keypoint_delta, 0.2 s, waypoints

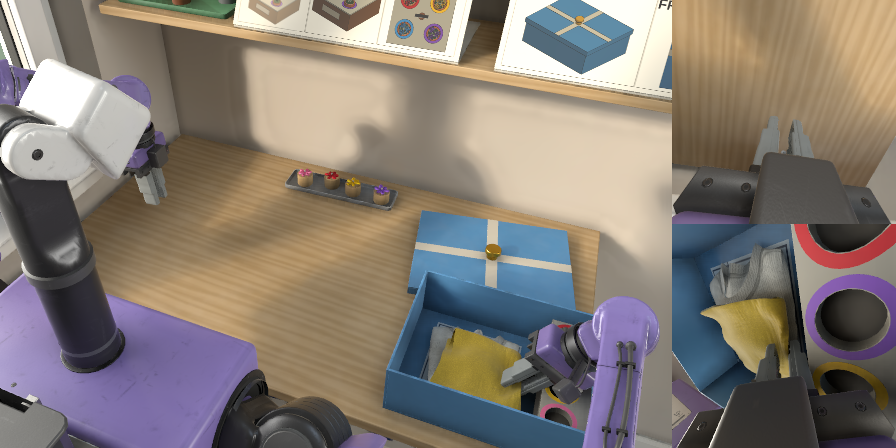R 290 792 567, -49 85 20, 79 53 -31, 16. L -355 729 964, 8 100 -3, -37 0 -93, 16. Base. Camera 841, 1 64 77, 100 -1 0

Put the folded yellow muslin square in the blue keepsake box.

R500499500497498501504503498 L500500500 B500500500
